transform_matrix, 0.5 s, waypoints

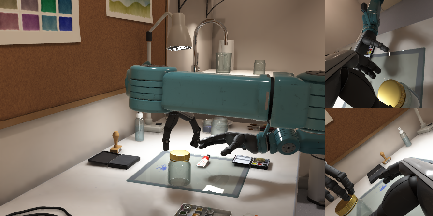R 583 155 96, -8 97 -21, 100 9 0, 96, tips 15 -8 124, 21 102 125, 4 103 126. L 574 270 122, 0 0 -100, -3 100 0, 77, tips 15 -1 125, 21 -94 126, 4 -93 125. Camera -363 756 424, 89 -41 -18, -41 -91 1
right matrix: -0.019 0.996 -0.083 0.583 0.208 0.085 0.974 0.155 0.978 0.001 -0.209 0.096; gripper: 0.096; thumb: 0.015 -0.008 0.124; index: 0.021 0.102 0.125; middle: 0.004 0.103 0.126
left matrix: -1.000 -0.030 -0.002 0.574 -0.030 1.000 -0.001 0.270 0.002 -0.001 -1.000 0.122; gripper: 0.077; thumb: 0.015 -0.001 0.125; index: 0.021 -0.094 0.126; middle: 0.004 -0.093 0.125

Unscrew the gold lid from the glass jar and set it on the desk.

right matrix: -0.019 0.996 -0.084 0.583 0.208 0.086 0.974 0.155 0.978 0.002 -0.209 0.096; thumb: 0.015 -0.009 0.125; index: 0.021 0.103 0.125; middle: 0.004 0.103 0.125
left matrix: -1.000 -0.030 0.000 0.575 -0.030 1.000 -0.001 0.270 0.000 -0.001 -1.000 0.095; gripper: 0.073; thumb: 0.015 -0.003 0.125; index: 0.021 -0.092 0.125; middle: 0.004 -0.090 0.125
